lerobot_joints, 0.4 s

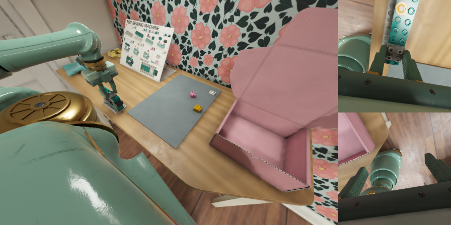R joints 133 49 -98 108 -108 122 -162, 456 -228 229, 0 0 -100, 0 -100 0, 110. L joints 93 126 -78 126 133 -110 -44, 226 536 99, 0 -1 -100, 98 18 0, 31. Torso joints 243. Base. Head 49 49. Camera 159 58 424, 43 50 -75, 75 -66 0
{"right_j1.pos": 133.0, "right_j2.pos": 49.1, "right_j3.pos": -97.8, "right_j4.pos": 108.5, "right_j5.pos": -108.0, "right_j6.pos": 122.1, "right_j7.pos": -162.4, "right_grip.pos": 100, "left_j1.pos": 93.3, "left_j2.pos": 126.0, "left_j3.pos": -78.5, "left_j4.pos": 125.9, "left_j5.pos": 132.7, "left_j6.pos": -110.1, "left_j7.pos": -43.8, "left_grip.pos": 28, "t1.pos": 242.5, "forward.pos": 0.0, "left.pos": 0.0, "turn_left.pos": 0.0, "pan.pos": 48.7, "tilt.pos": 48.8}

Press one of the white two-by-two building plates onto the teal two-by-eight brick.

{"right_j1.pos": 132.9, "right_j2.pos": 48.8, "right_j3.pos": -97.8, "right_j4.pos": 108.3, "right_j5.pos": -108.0, "right_j6.pos": 122.1, "right_j7.pos": -162.3, "right_grip.pos": 100, "left_j1.pos": 95.2, "left_j2.pos": 125.6, "left_j3.pos": -81.4, "left_j4.pos": 125.9, "left_j5.pos": 130.6, "left_j6.pos": -109.5, "left_j7.pos": -44.0, "left_grip.pos": 18, "t1.pos": 242.7, "forward.pos": 0.2, "left.pos": -0.2, "turn_left.pos": 0.0, "pan.pos": 48.7, "tilt.pos": 48.8}
